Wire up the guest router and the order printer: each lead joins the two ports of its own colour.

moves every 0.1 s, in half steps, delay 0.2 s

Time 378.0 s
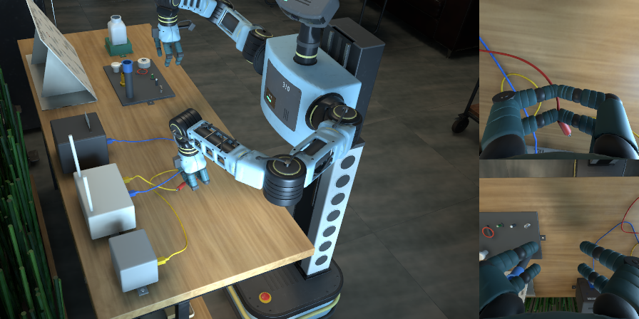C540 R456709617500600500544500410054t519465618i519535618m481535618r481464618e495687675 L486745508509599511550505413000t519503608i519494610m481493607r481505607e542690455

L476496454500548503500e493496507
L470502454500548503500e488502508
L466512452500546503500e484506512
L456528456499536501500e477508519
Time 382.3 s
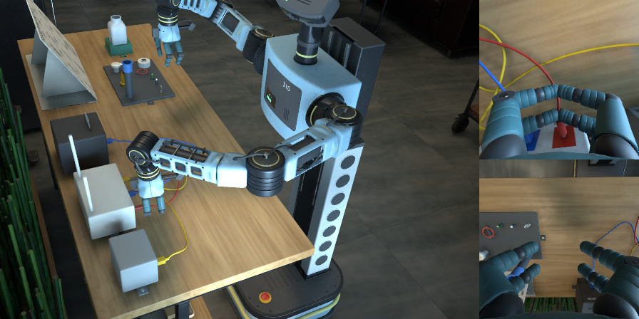C540 R457709617500600500544500410054t519465618i519535618m481535618r481464618e495687675 L462752488508599507525505403000t519503608i519494610m481493607r481504607e532693465

L492498497501474501500
hold
hold
hold
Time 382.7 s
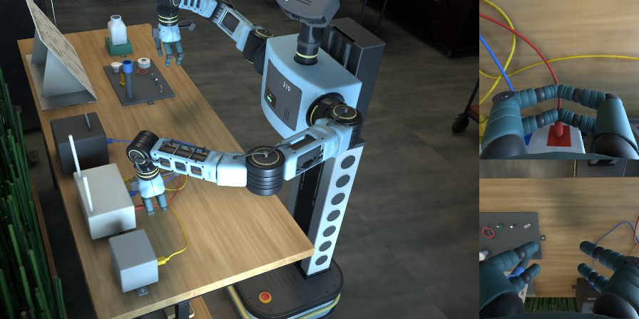C540 R457709618500600500544500410054t519465618i519535618m481535618r481464618e494687675 L461752489506599508542505409000t519503608i519494610m481492607r481505607e531693465

L499498496500498500500
hold
hold
hold
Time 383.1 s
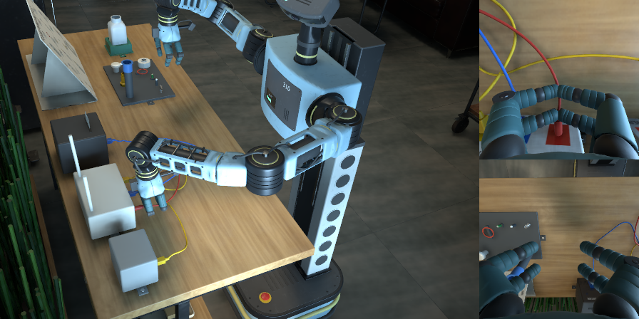C540 R456709617500600500544500410054t519465618i519535618m481535618r481464618e494687675 L460752489506599508543505410000t519503608i519494610m481492607r481505607e531693465

L497500494
L495500491
L492500491
L489500488
L488500490
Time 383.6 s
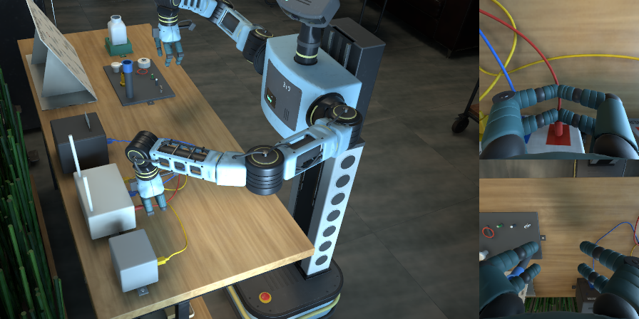C540 R457709617500600500544500410054t519465618i519535618m481535618r481464618e494687675 L460752489506599508543505410000t519503608i519494610m481492607r481505607e531693465

L486500488
L486500488r500481478
hold
hold
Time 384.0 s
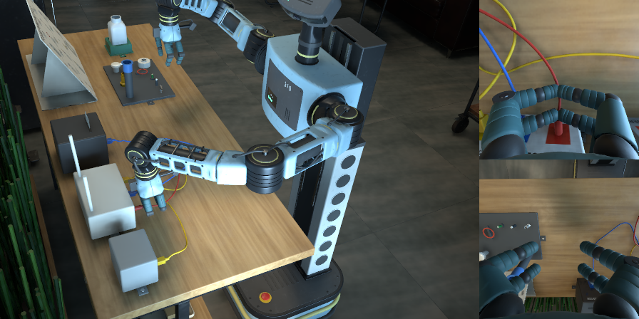C540 R457709618500600500544500410054t519465618i519535618m481535618r481464618e494687674 L460752488506599508543505410000t519503608i519494610m481492607r481505607e530693466

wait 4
L495500494t500487487i500521476m500517482r500483481
L501498499t500499494i500509488m500507492r500495492
L503498500t500513500i500491498m500492500r500510500
L503494500t500517501i500484500m500486502r500517502
L506474500t500515502m500484503r500518502
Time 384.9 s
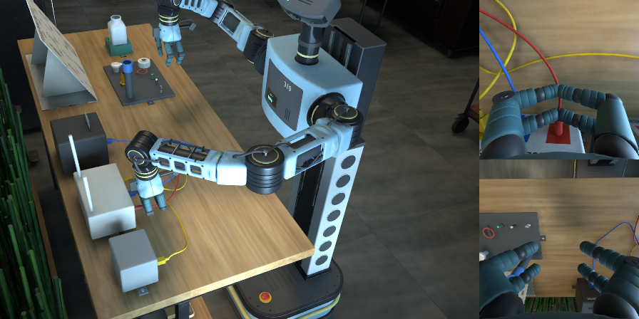C540 R457709618500600500544500410054t519465618i519535618m481535618r481464618e494687675 L460752489506600508543505410000t519504608i519495609m481492607r481505607e531693466

L511450506500496500500m500489503r500512502
L528440521500486500500m500496501r500504501
L544446538501472499500
L559466554501462499500e526480473
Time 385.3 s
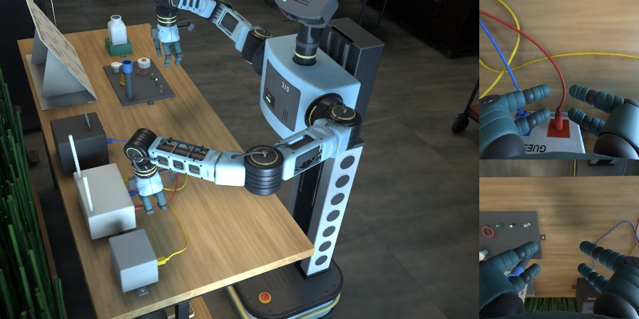C540 R456709617500600500544500410054t519465618i519535618m481535618r481464618e495687675 L460749489506599508544505410024t519521609i519480609m481479609r481521609e531692465

L567484560502456496500e531488471
L572494564502452496500
L574500567502452496500
L574504567503452497500
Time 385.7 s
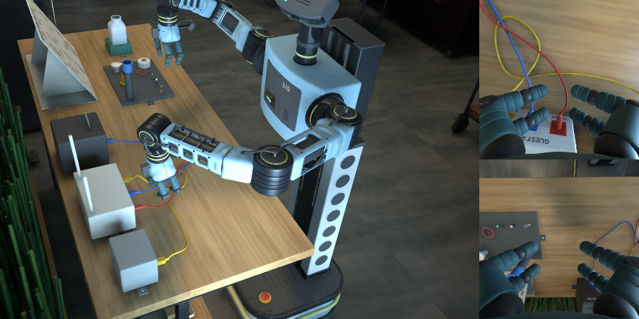C540 R456709617500600500544500410054t519465618i519535618m481535618r481464618e495687675 L468742496504599509559505420027t519522609i519479609m481478609r481522609e536688460

L574504567503452497500
L574504567503450497500
L574504570503450497500
L574504570502452496500e507498493
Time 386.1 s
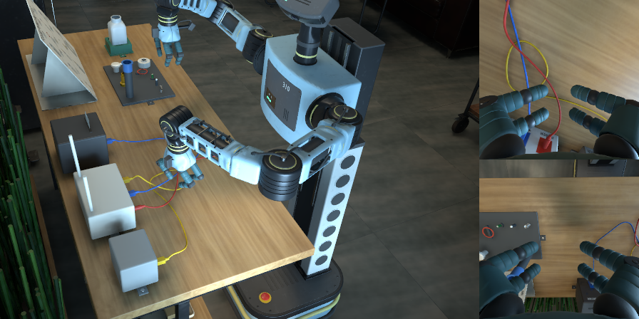C540 R456709617500600500544500410054t519465618i519535618m481535618r481464618e495687675 L479742507503599511579504439027t519522609i519479609m481478609r481522609e540689457

Re499498499 L573504569503452497500e503494497
L574504567504452496500e501494499
Re496504498 L574506567504452496500e497496503
L574504567503452497500
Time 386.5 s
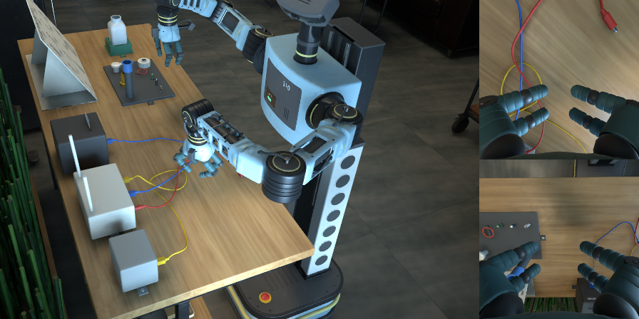C540 R456709617500600500544500410054t519465618i519535618m481535618r481464618e495686675 L491743519501599512593504463027t519522609i519479609m481478609r481522609e542688455

L574504567503452497500
L574502567502452496500
L571504567502452496500
L566504561503456497500
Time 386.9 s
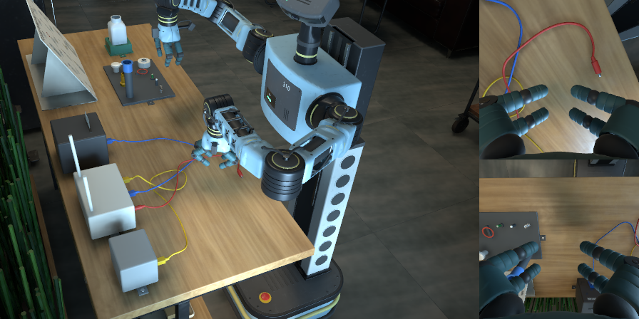C540 R456709617500600500544500410054t519465618i519535618m481535618r481464618e495687675 L502744530498599513599503490027t519522609i519479609m481478609r481522609e541687456

L558502553503460497500
L547502541503468497500
L536500529501478499500
L522500518501486499500
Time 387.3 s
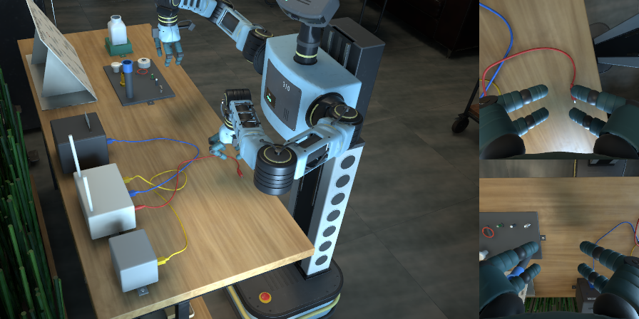C540 R456709617500600500544500410054t519465618i519535618m481535618r481464618e495687675 L513744541497599513599501516027t519522609i519479609m481478609r481522609e536687460

hold
L506500503
L504500499500500500500
hold
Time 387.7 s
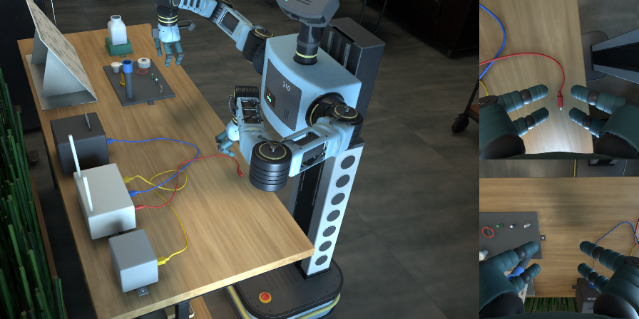C540 R456709617500600500544500410054t519465618i519535618m481535618r481464618e495687675 L517744544496599513597500526027t519522609i519479609m481478609r481522609e534687462

L503500500
hold
hold
hold
hold
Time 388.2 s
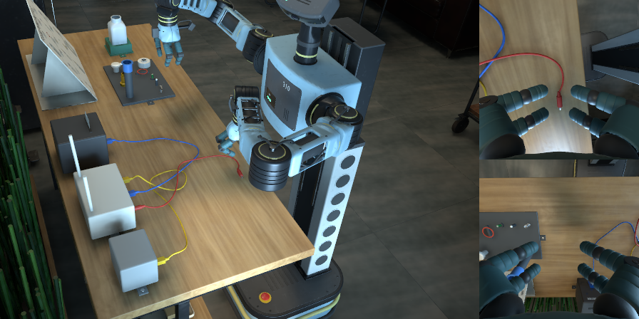C540 R456709617500600500544500410054t519465618i519535618m481535618r481464618e495687675 L517745545496599513597500526027t519522609i519479609m481478609r481522609e534687462

hold
L501516499500496500500e500498500
L500536497500490500500e499510501
L500554497500488500500
L500564497500488500500
L501562499
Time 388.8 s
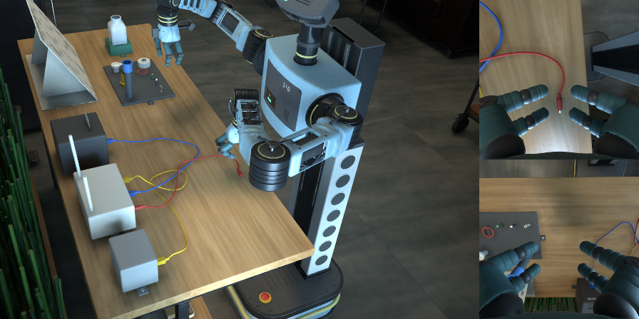C540 R456709617500600500544500410054t519465618i519535618m481535618r481464618e494687675 L517748545496599513596500529027t519522609i519479609m481478609r481522609e533687463

L501554499500494500500
L503542500
L503530500
hold
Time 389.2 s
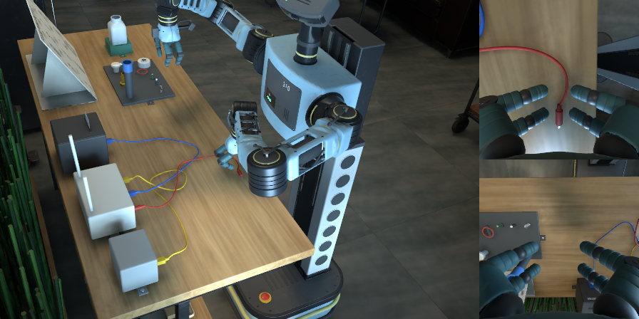C540 R456709617500600500544500410054t519465618i519535618m481535618r481464618e495687675 L517758544496599512594500533027t519522609i519479609m481478609r481522609e533692463

hold
hold
hold
hold
Lt500495501i500505500m500504501r500496501
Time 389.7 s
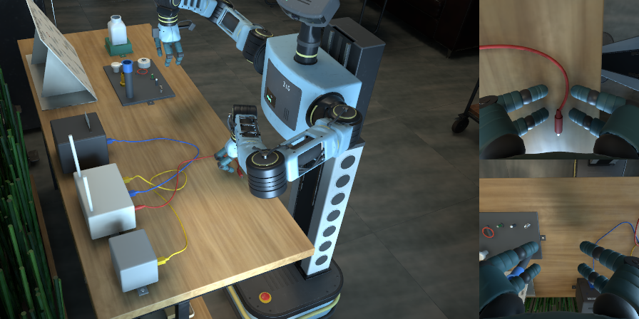C540 R456709617500600500544500410054t519465618i519535618m481535618r481464618e495687675 L517760545496599512594500534027t519522609i519479609m481478608r481521608e533694463

L501504499
Lt500495500i500505500m500504501r500496501
Lt500495500i500505500m500504501r500496501
Lt500495500i500505500m500504501r500496501
Lt500495500i500505500m500504501r500496501
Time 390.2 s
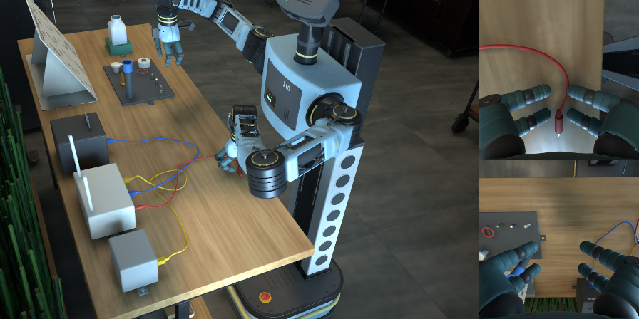C540 R456709617500600500544500410054t519465618i519535618m481535618r481464618e495687675 L517761544496599512594500534018t519517610i519483609m481482608r481518608e533694464

Lt500495500i500505500m500504501r500496501
Lt500495500i500505500m500504501r500496501
Lt500495500i500505500m500504501r500496501
Lt500495500i500505500m500504502r500496502
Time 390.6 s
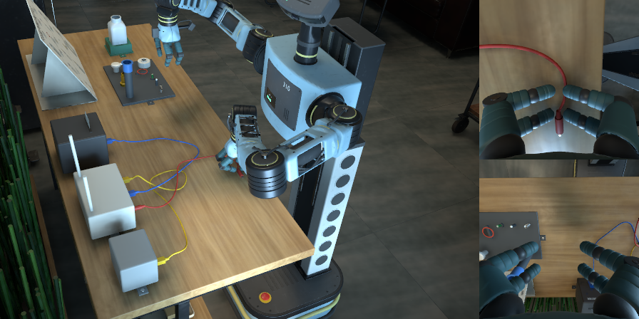C540 R456709617500600500544500410054t519465618i519535618m481535618r481464618e495687675 L517761544496599512594500534008t519512609i519488609m481486608r481514608e533694464

Lt500495500i500505500m500499502r500499502
Lt500495500i500505500m500498501r500502501
Lt500494499i500506499
Li500507499
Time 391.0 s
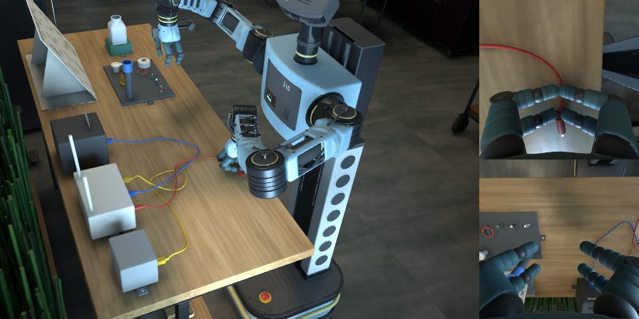C540 R456709617500600500544500410054t519465618i519535618m481535618r481464618e495687675 L517761544496599512594500534000t519506610i519493610m481490608r481509608e533694464

L501500499t500497497i500505496m500502499r500497499
L500494497t500492492i500513488m500511493r500489493
L500488497t500486486i500520477m500519484r500481484
L501478499t500483482i500524471m500522478r500479478
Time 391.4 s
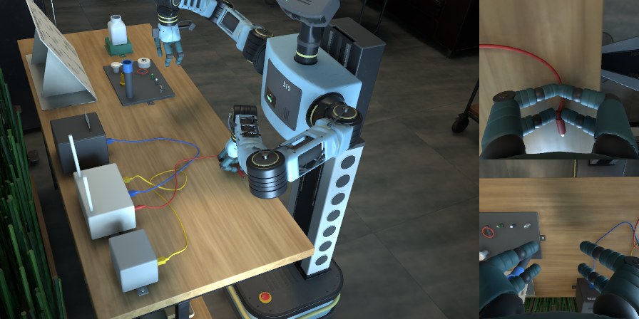C540 R457709617500600500544500410054t519465618i519535618m481535618r481464618e495687675 L517761545496599512594500534000t519504611i519493612m481489608r481510608e533694463

L504474499t500485485i500522475m500518482r500482482
L504472499m500517483
L503478500i500522475r500482482
Lt500485485i500522474m500518482r500482481
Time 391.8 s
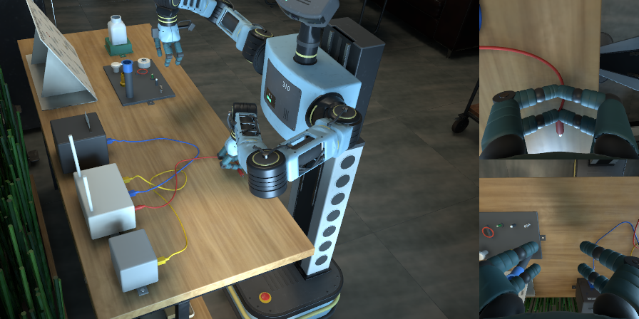C540 R456709617500600500544500410054t519465618i519535618m481535618r481464618e495687675 L517758544496599512594500534000t519503608i519495610m481493606r481506607e533693463

Lr500481480
Li500523473m500518481
Lt500484485
hold
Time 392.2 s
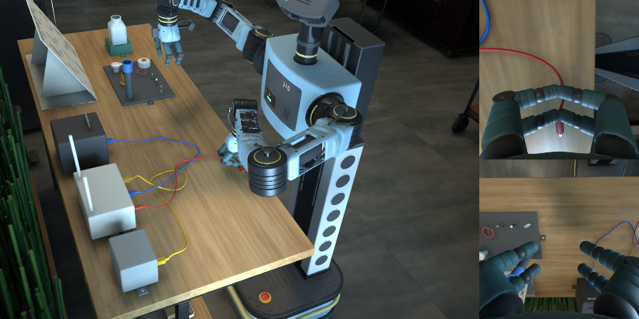C540 R456709617500600500544500410054t519465618i519535618m481535618r481464618e495687675 L517755544496599512594500534000t519503608i519495610m481493606r481506607e533692463

L503494497
L500478492500504500500
L498462483499510501500
L490458463499520501500
L485466443500532500500
L480478426500540500500
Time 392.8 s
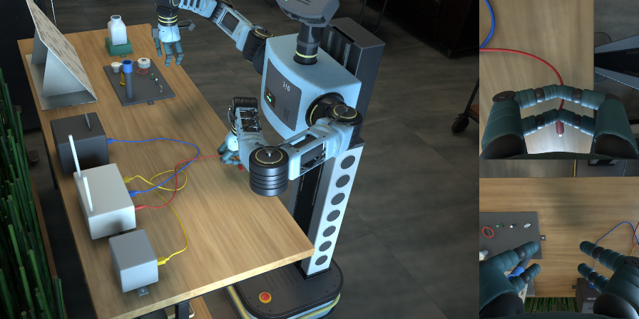C540 R456709617500600500544500410054t519465618i519535618m481535618r481464618e495687675 L517752543496599512595500532000t519503608i519495610m481493606r481506607e534690462

L479488416500544500500e565492450
L476492413500546500500
L476494413499548501500
L476494413499548501500
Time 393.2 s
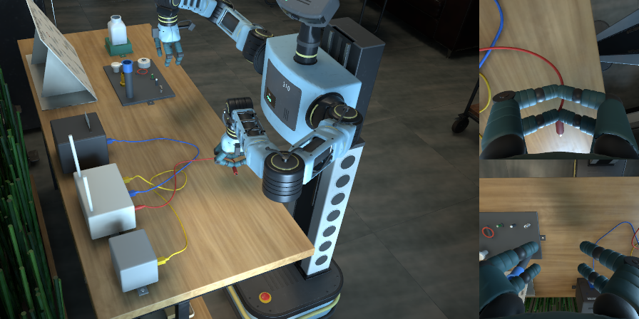C540 R456709617500600500544500410054t519465618i519535618m481535618r481464618e495687675 L513748533498599513599500512000t519503608i519495610m481493606r481506607e543688455

L476494413499548501500
L476494413499548501500
L476494413499548501500
L476494413499548501500
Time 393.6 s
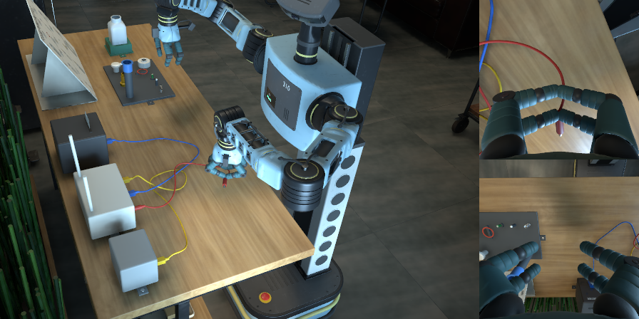C540 R456709617500600500544500410054t519465618i519535618m481535618r481464618e495687675 L509747518501599513599501485000t519503608i519495610m481493606r481506607e552688449

L477494412497548500500
L476494413497548500500
L476494413499548501500
L476494413500548500500
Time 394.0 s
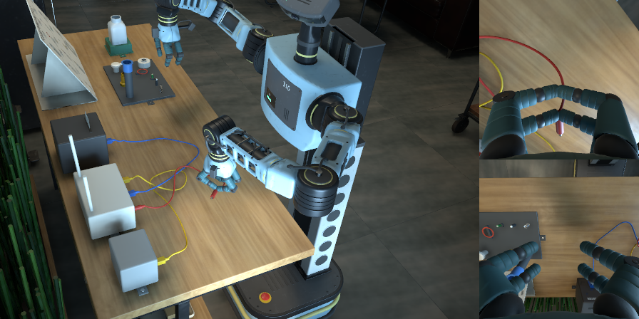C540 R456709617500600500544500410054t519465618i519535618m481535618r481464618e495687675 L505746504504599512591501459000t519503608i519495610m481493606r481506607e559689446

L476494413499548501500
L477494414499548501500
L477496414499548501500e503492500
L476496413497548500500
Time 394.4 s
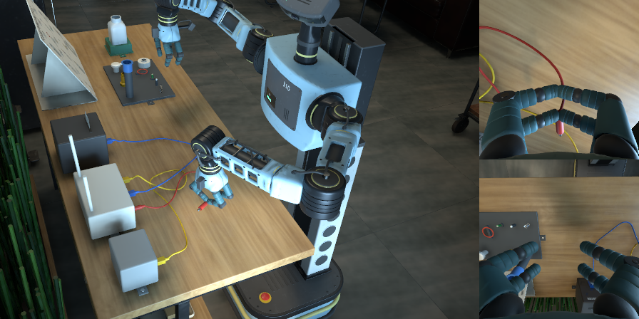C540 R456709617500600500544500410054t519465618i519535618m481535618r481464618e495687675 L500745489507599511577501436000t519503608i519495610m481493606r481506607e562689445

L474496411499548501500
L470502413499548501500
L465512413499544501500
L456530426497534500500
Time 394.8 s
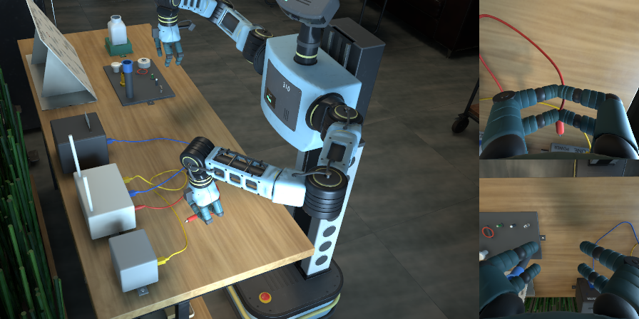C540 R456709617500600500544500410054t519465618i519535618m481535618r481464618e495687675 L496745475510599509557502418000t519503608i519495610m481493606r481506607e563688445

L451544445
L452540463499510501500
L457524475
L471510486
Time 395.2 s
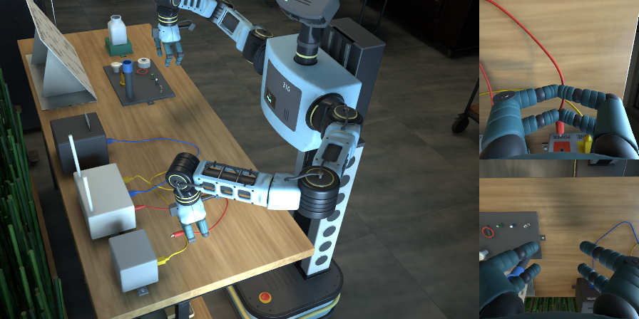C540 R456709617500600500544500410054t519465618i519535618m481535618r481464618e495687675 L489748462512599507538502408000t519503608i519495610m481493606r481506607e558690446

hold
hold
hold
hold
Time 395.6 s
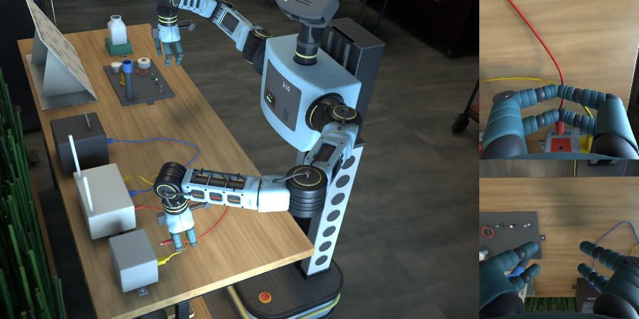C540 R456709617500600500544500410054t519465618i519535618m481535618r481464618e495687675 L483752459511599506537502407000t519503608i519495610m481493606r481506607e554691448

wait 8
L492500497499500499500
L483502494
L478502491
L480500491
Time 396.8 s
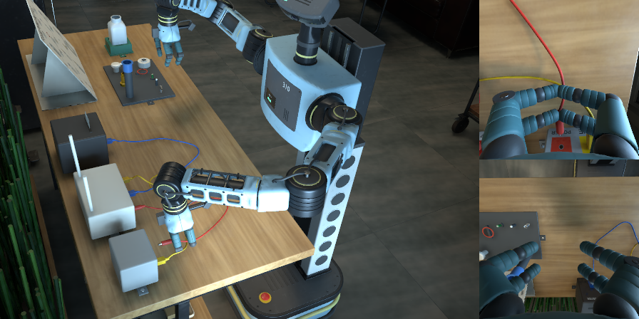C540 R456709617500600500544500410054t519465618i519535618m481535618r481464618e495687675 L483752459511599506537501407000t519503608i519495610m481493606r481506607e553691448

L483500491500498500500
L489498494
hold
L499498499
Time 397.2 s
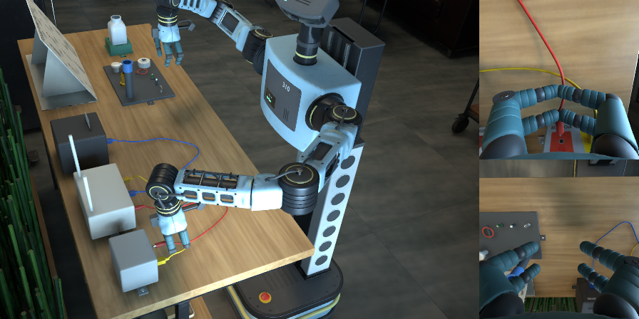C540 R456709617500600500544500410054t519465618i519535618m481535618r481464618e495687675 L479752457512599506537501407000t519503608i519495610m481493606r481506607e549692450

hold
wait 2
L500500497
L497500497
L496500496
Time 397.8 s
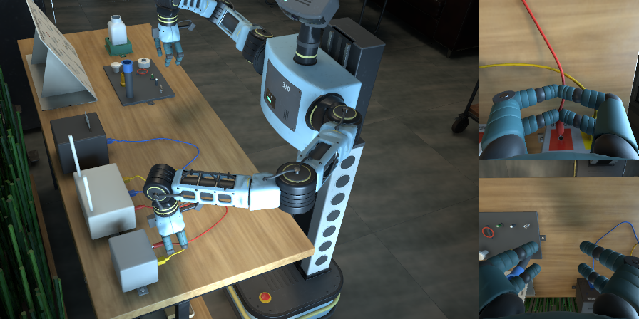C540 R456709617500600500544500410054t519465618i519535618m481535618r481464618e495687675 L478752457512599506538501407000t519503608i519495610m481493606r481506607e548692451

L496498496
L496498496
L493498496
L492500494
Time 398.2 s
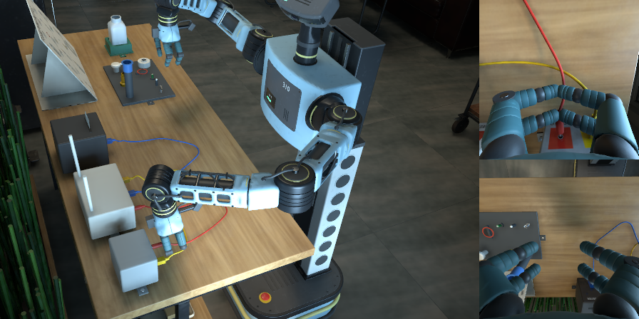C540 R456709617500600500544500410054t519465618i519535618m481535618r481464618e495687675 L477752456512599506538501407000t519503608i519495610m481493606r481506607e547692451

L489500494m500519480r500481479
L487500493
L487500493
L486500491
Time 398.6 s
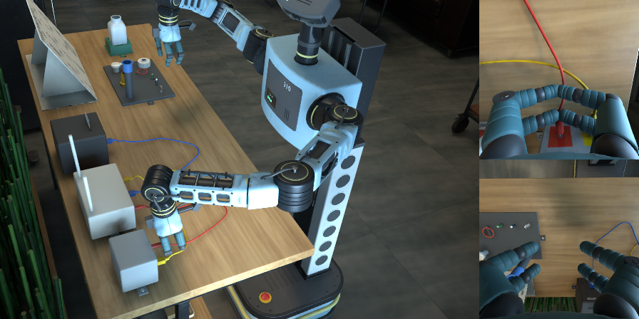C540 R457709617500600500544500410054t519465618i519535618m481535618r481464618e495687675 L477752456512599506538501407000t519503608i519495610m481493607r481506607e546692452

L483500491
L482500490500500500500
L480500491
L486500494
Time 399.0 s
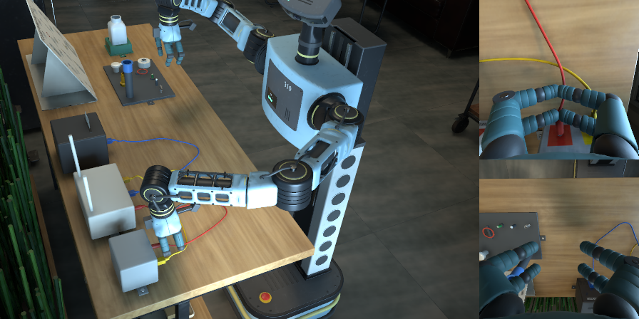C540 R457709617500600500544500410054t519465618i519535618m481535618r481464618e494687675 L476752456512599505537501407000t519503608i519495610m481493607r481506607e545692453

hold
hold
hold
hold
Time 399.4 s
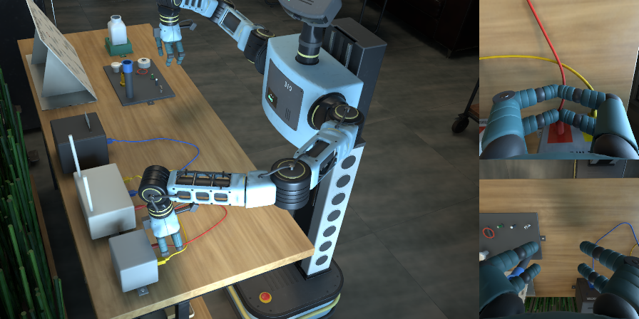C540 R457709618500600500544500410054t519465618i519535618m481535618r481464618e494687675 L475752455512599505537500407000t519503608i519495610m481493607r481506607e544692454

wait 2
L494500497t500487490i500521479m500517486r500483485
L500500500t500503508i500506503m500503507r500497506e504490496
L503500500t500527519i500480516m500481518r500520518
L503498500t500536518i500464518m500465521r500536520
L503484500i500465514m500459517r500541517
L508454503t500520504i500475506m500472507r500529507
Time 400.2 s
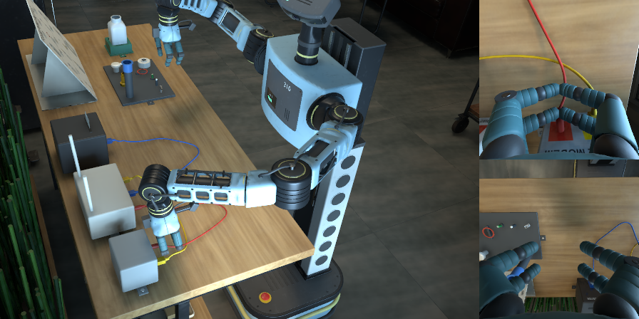C540 R457709617500600500544500410054t519465618i519535618m481535618r481464618e494687675 L475751455511599505537500407000t519509617i519493616m481492613r481508613e545691453

L527428508t500508501m500489501r500523502
L548412516m500499500r500517500
L568410529r500507500
L584414539r500497500
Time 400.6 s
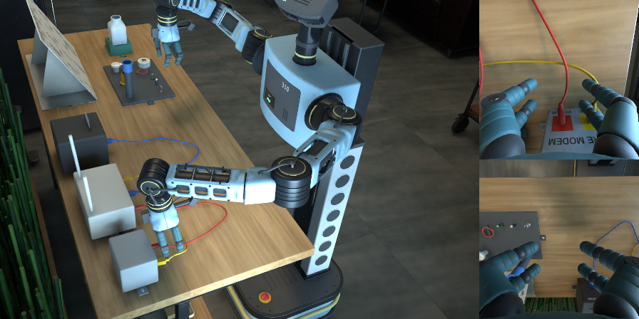C540 R456709618500600500544500410054t519465618i519535618m481535618r481464618e495687675 L476746456512599505537500407066t519542629i519459629m481455629r481543630e546689452

L593420547r500493500e572470471
L598426545r500493500
L593434544
L582442538
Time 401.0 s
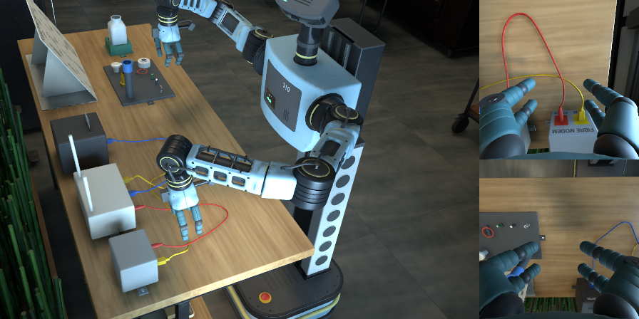C540 R456709617500600500544500410054t519465618i519535618m481535618r481464618e495687675 L488732461511599505538500407069t519543629i519458629m481457629r481547630e557684447

L564454530
L549466523
L529480514
hold
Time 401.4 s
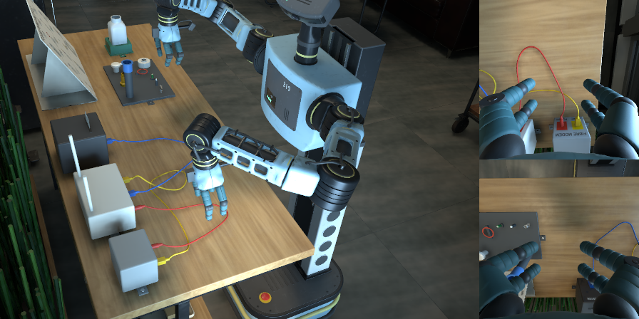C540 R457709617500600500544500410054t519465618i519535618m481535618r481464618e495687675 L501722468511599505537501407069t519543629i519458629m481457629r481544630e567681444

hold
L504498502
hold
hold
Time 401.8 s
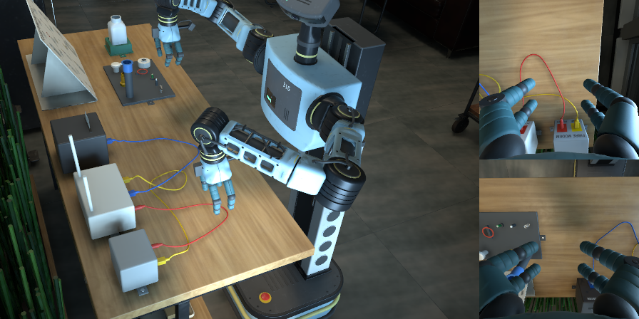C540 R456709617500600500544500410054t519465618i519535618m481535618r481464618e495687675 L504720470512599505537501407069t519543629i519458629m481457629r481543630e569681444

hold
hold
hold
hold
